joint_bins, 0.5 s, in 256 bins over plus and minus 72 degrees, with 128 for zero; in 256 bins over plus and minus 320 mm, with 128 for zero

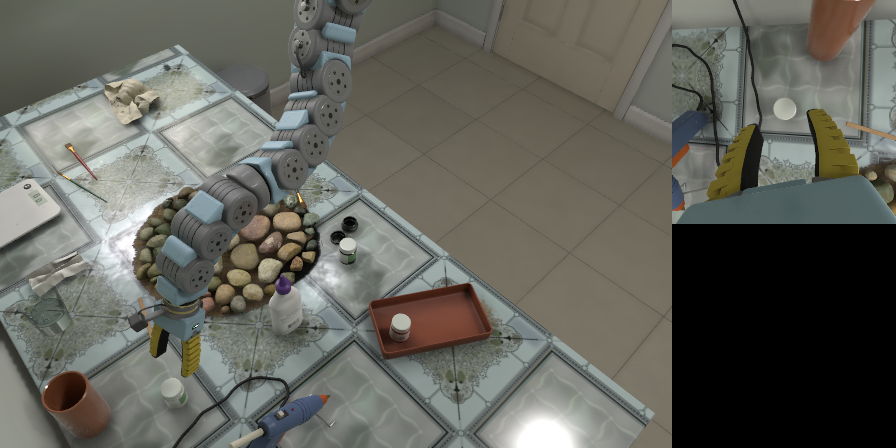R joints 3 10 -17 16 -25 -23 -9, 729 223 124, 40 15 -90, 35 -94 0, 59. Torso joints 515. Base. Camera 773 785 1085, -40 -51 -76, -79 61 1

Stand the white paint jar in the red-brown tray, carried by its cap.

128 128 128 127 128 129 129 163 128 128 128 128
